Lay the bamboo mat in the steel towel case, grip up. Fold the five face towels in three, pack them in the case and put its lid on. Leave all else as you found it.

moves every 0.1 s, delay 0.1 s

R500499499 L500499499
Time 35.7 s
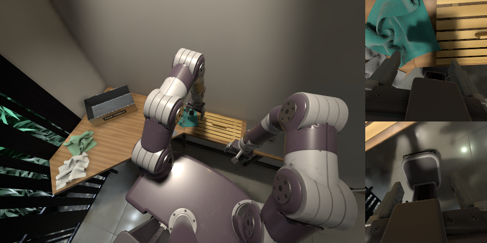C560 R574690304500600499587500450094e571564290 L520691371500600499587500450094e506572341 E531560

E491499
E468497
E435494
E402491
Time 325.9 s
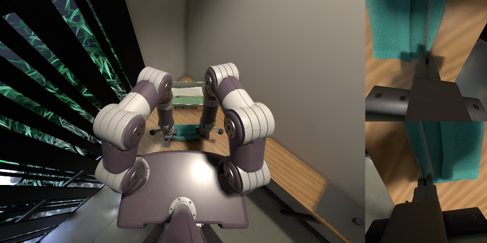C563 R533708325500600500497500600003e532580326 L482708323500600500503500400004e481580320 E500563

R500495520 L500495520
R499498521 L500499521e494502504
R499501521 L500501521
R500503519 L500502519
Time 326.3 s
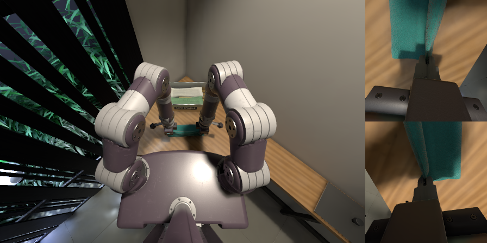C563 R532706334500600500497500600003e534579326 L482706332500600500503500400004e478579323 E500563

R500504519 L500504519
R500509516 L500509517
R500512514 L500512514
R500512510 L500512510
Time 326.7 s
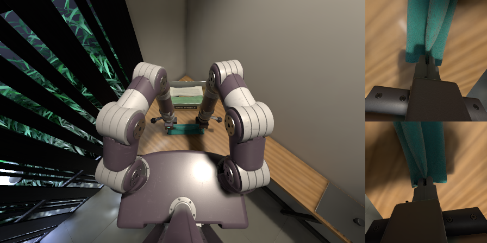C563 R532707342500600499497501600003e535581329 L482707340500600500503500400004e477581325 E500563

R500509506 L500510506
R500505503 L499505502
L499501500
hold
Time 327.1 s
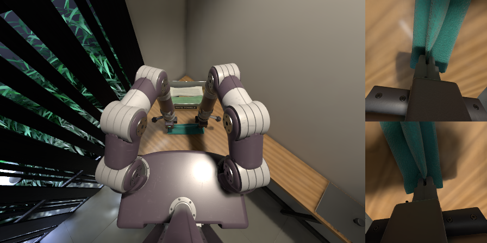C563 R532711345500600499497501600003e535585331 L482711343500600500503500400004e477586327 E500563

hold
R499499499500500500510 L500499500500500500510
R499499500500500500524 L500499500500500500522
R500499501 L500499500
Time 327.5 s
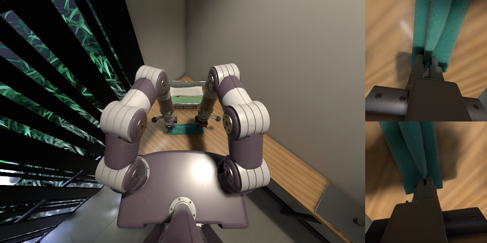C563 R532711345500600500497500600003e535585331 L482711344500600500503500400025e477586327 E500563

L500499500
hold
R500498499 L500499500
hold
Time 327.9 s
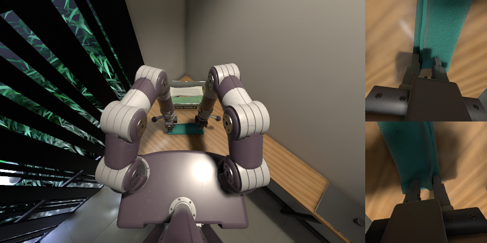C563 R532711346500600500497500600027e535585331 L482711344500600500503500400026e477586327 E500563

hold
hold
hold
R499494500 L500493499500500500503
R499487500500500500505 L500486500500500500506
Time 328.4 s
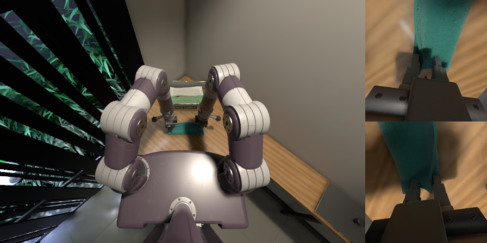C563 R532711345500600500497500600027e535585331 L482711344500600500503500400028e477586327 E500563

R499481500 L500481500
R500480499501500500512 L500480499500500500507
R500485496502500500500 L501484496502500500500
R499491491504500500507e500494498 L501490492504500499507e499491489
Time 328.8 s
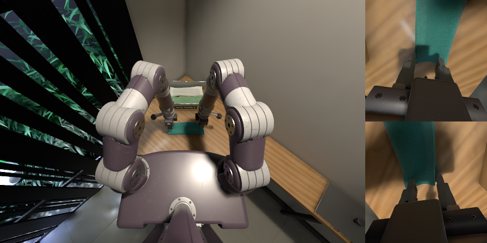C563 R532704346500600501497499600039e536579329 L482704344500600500503500400039e476580325 E500563

R499495485506500501500e497491498 L502495485506500498500e500494486
R499498480507500502504e499495500 L502498480507500497504e500497482
R499504480506500502500 L501505480506500498500
R499510483505500501500 L501510483505500498500
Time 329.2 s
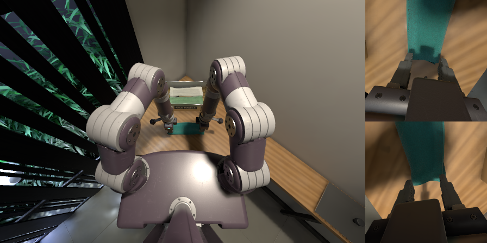C563 R532703340497600509497491600050e535576327 L482703338503600509503509400050e476577319 E500563

R499512489504500501500 L501512488
R500511493503500501500 L501511493502500499500
R500506496e500506503 L500507496502500499500e499507497
hold
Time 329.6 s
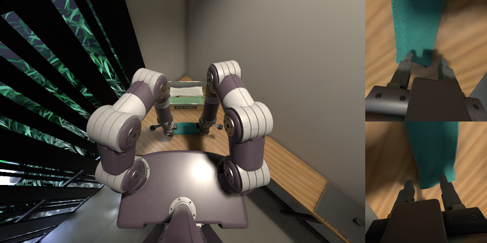C563 R531707335496599514497486599050e534580328 L483708334505599513504513401050e477581318 E500563

hold
hold
hold
hold
R500500500
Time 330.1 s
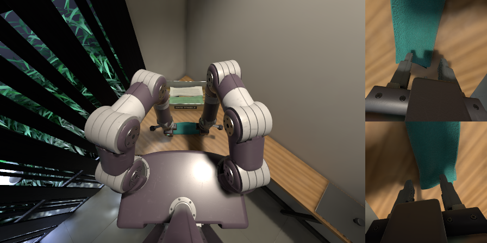C563 R531707335496599514497486599050e534580328 L483707334505599514504514401050e477581317 E500563

R500501500 L500500500
hold
hold
hold
R499502498 L501502499
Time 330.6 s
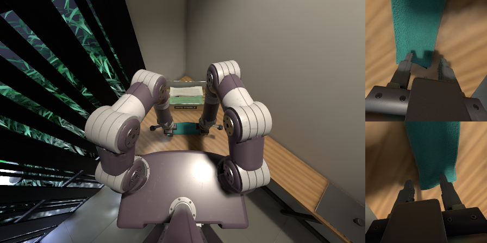C563 R532708336496599514497486599050e534581329 L483707334505599514504514401050e477581318 E500563

R499506498 L501506499
R500510498 L500510499
R500512499 L500512499
R500512498 L500512499
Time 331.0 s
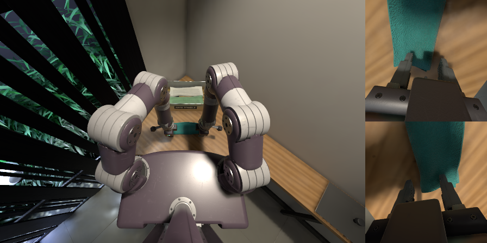C563 R531711335496599514497486599050e533583330 L483711334505599514504514401050e478584318 E500563

R500510498 L501510500
R500508499 L500508499
R500506499 L500506499
R500504499 L500504499
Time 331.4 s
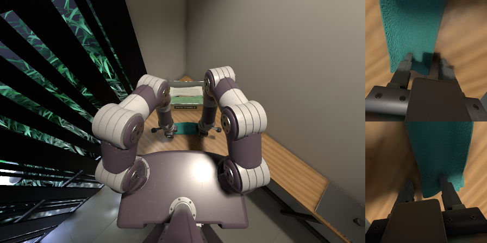C563 R531715335496599514497486599050e533588331 L483715334505599514504514401050e478588320 E500563

R500503499 L500503499
hold
hold
R500502499500500500476 L500501499499500500475
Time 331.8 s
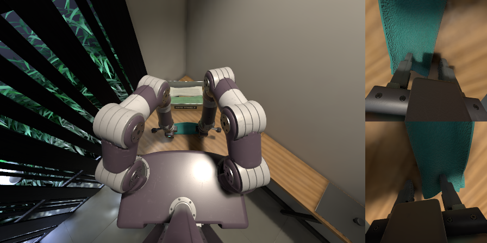C563 R531716336496599514497486599050e533589332 L483716335505599514504514401051e478589321 E500563

R500501499500500500460 L500501499499500500460
R500500499500500500460 L499500498499500500466
R500500498499500500492
R500502499499500500494
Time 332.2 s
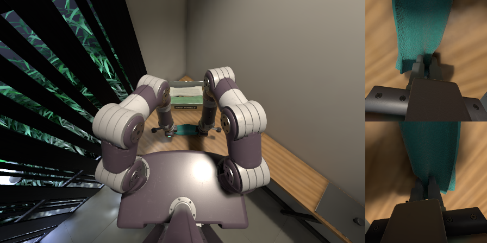C563 R531715336496599515497485599013e533589332 L483715335505599514504514401012e478589321 E500563

R500502500500500500494 L500502499500500500500
R500502499500500500494
hold
hold
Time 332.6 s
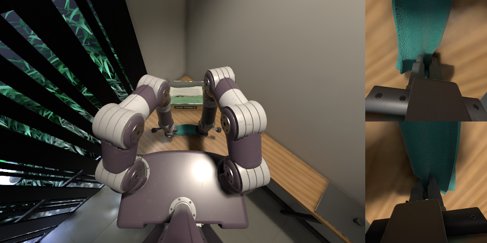C563 R531715335496599515497485599012e533589331 L483715334505599514504514401012e478589320 E500563

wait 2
R500497500e501497496 L499497499e500502502
R500492500 L499492500e499492499
R500485500 L499485500e496486494
R500479500 L500479500
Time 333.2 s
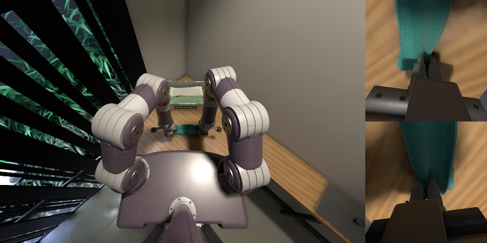C563 R531713335496599514497486599011e533587330 L483713334505599514504514401008e478587320 E500563

R500475501 L500475502
R500474503 L500474503
R500472508 L500473508500501500500
R500472512500501500500 L499472512500501501500
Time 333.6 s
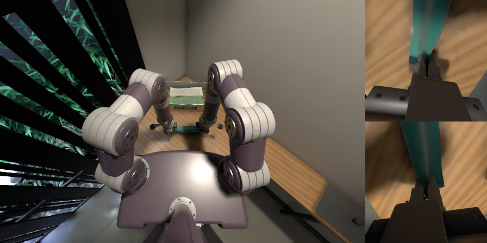C563 R531704337496599514497485599011e534579327 L483704336505599514504514401008e476579316 E500563

R499471517 L499470518501501501500
R499470521500501500500 L499470522
R499470524 L499470525
R499471525501501500500e505482487 L499471527500501501500
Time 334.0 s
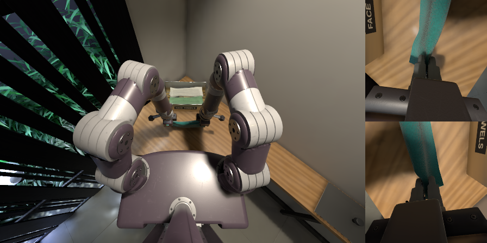C563 R531692344496599514499485599011e536568323 L483692344505599515502515401008e473570313 E500563

R499473526e505486488 L499473527
R500474525501501500500 L499474526501501500500
R500474527501501500500 L500474527502501500500
R501475528 L500475528502500500500
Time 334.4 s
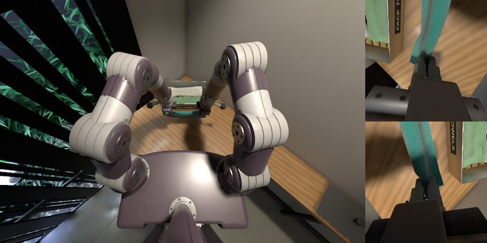C563 R530679355496599516500484599011e538560318 L482679355505599515501515401008e470563312 E500563

R501477529502500500500 L500477530502500500500
R501480530 L501481530502500500500
R501486531502500500500 L501487531502500500500
R501492533502500500500e501504504 L500492533502500500500e503498525
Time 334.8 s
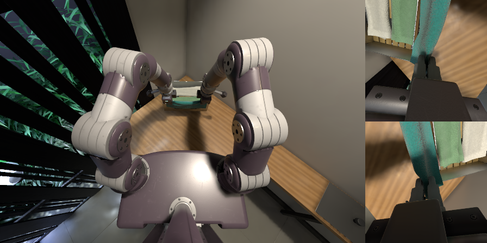C563 R530671368496598517500483598011e540557318 L482671368505598517501517402008e469561313 E500563

R501497536502500500500 L500497537503500500500
R501500540502500500500 L501500539
R501503539502500499500 L501502539503500500500
R500501536503501499500 L500501536
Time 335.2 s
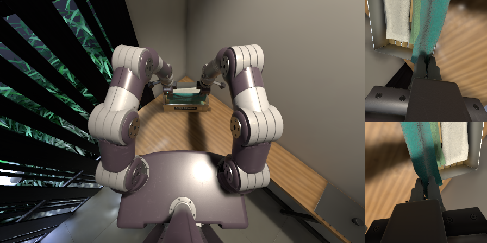C563 R530672384496598519500481598011e541564323 L482672384505598519501519402008e469565322 E500563

R500502529503501500500 L500503529503500500500
R500505522503500500500 L500505522
R501512516 L500511516503500500500
R501517512502500500500 L500517511
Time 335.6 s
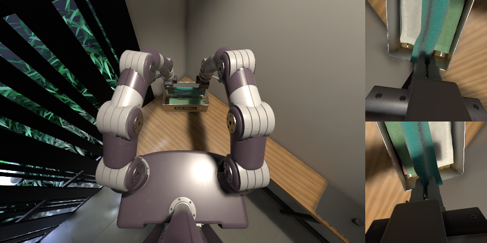C563 R530674396497598522500478598011e540572329 L482674395504598522501522402008e469573328 E500563

R500518507 L500518507
R500515502 L500514503
R500508500501500500500 L500507500502500500500
R500502498 L500502498
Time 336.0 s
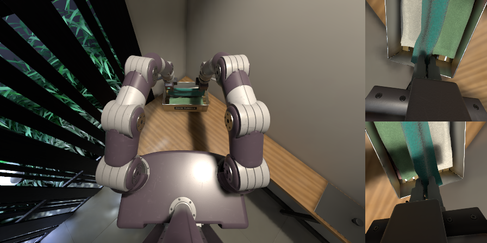C564 R530681398497597523500477597011e540579332 L482681398504597523501523403008e470580331 E500563

hold
hold
hold
hold
hold
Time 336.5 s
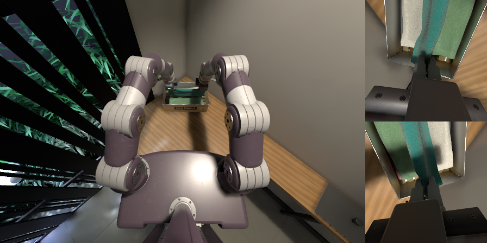C563 R530681399497597523500477597011e540579333 L482681398504597524501524403008e470580331 E500563

hold
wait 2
R500503501 L500503501
R500508503 L500507503
R500512504 L500512504
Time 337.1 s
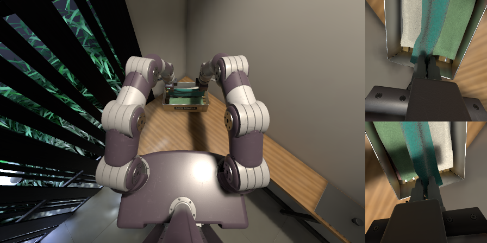C563 R530682399497597523500477597011e540580333 L482682399504597524501524403008e470581332 E500563

R500515503 L500515504
R500515502 L500516502
R500515500 L500515500
R500514496499500500500 L499514496498500500500
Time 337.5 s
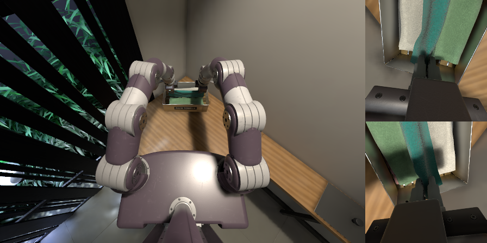C563 R530689400497597523500477597011e540585335 L482689400504597524501524403008e470587334 E500563

R500513493497500500500 L499513493496500501500
R500513488494500499500 L500512488495500501500
R500512485493500499500 L500512484494500501500
R499512484493500499500 L500512483492500502500
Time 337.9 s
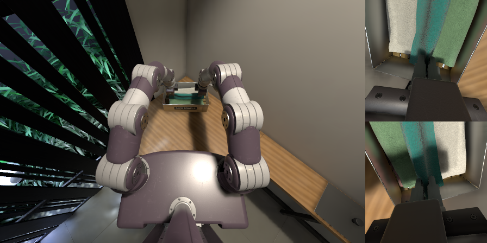C563 R530695397498598517499483598011e540590336 L482695397504598518500518402008e470591335 E500563

R499512485492500499500 L500513485492500502500
R500513486491500499500 L499514486492500502500
R500513487492501499500 L499513487492500501500
R500511489493501499500 L500510490493500501500
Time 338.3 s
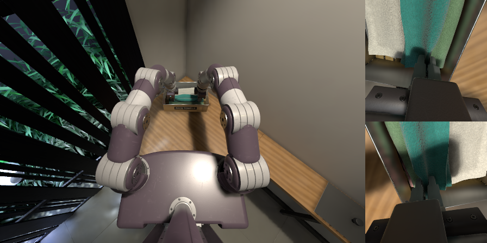C563 R530700392499600506499494600011e539594338 L482701391501600506500506400007e471595336 E500563

R500508491495500499500 L500507492495500501500
L500504495497500501500
R500501497
L499499498
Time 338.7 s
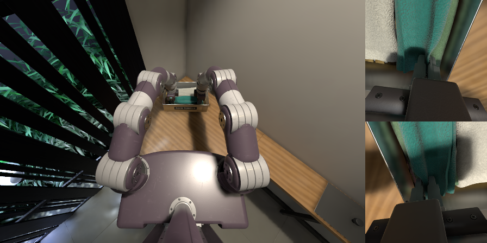C563 R530703389500600500500500600011e538598338 L482703389500600500500500400007e472600337 E500563

hold
hold
L500499499
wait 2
R500498498
hold
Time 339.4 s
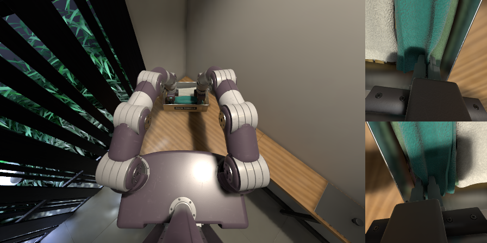C563 R530703389500600500500500600011e538598339 L482703389500600500500500400007e472600337 E500563

hold
hold
R500499499500500500510 L500499498500500500510
R500499499500500500503 L500498498500500500507
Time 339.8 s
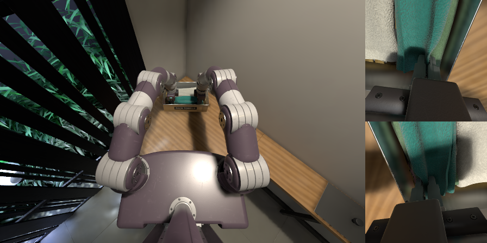C563 R530703389500600500500500600011e538598338 L482703389500600500500500400007e472600337 E500563

hold
L499499499500500500497
hold
L500499499
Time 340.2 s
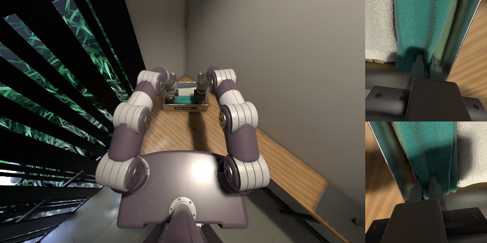C563 R530703389500600500500500600015e538598339 L482703389500600500500500400013e472599337 E500563

R500499499500500500514 L500498499500500500516
hold
R500498499
hold
